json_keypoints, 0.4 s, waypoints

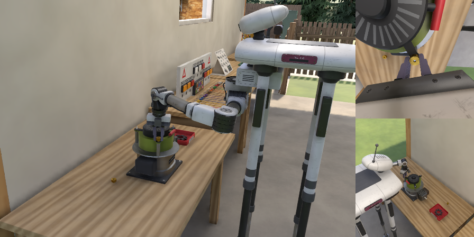R 565 236 230, 0 0 -100, -96 -28 0, 23. Base. Camera -17 1576 850, 32 -89 -33, -94 -35 3
{"arm": {"points": [564.9, 236.1, 350.2, 586.2, 241.9, 230.3, 544.7, 229.8, 230.1]}, "base": [0.0, 0.0, 0.000]}

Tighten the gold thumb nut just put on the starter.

{"arm": {"points": [563.5, 234.9, 351.0, 577.4, 226.4, 231.0, 551.3, 245.2, 231.0]}, "base": [0.0, 0.4, 0.000]}
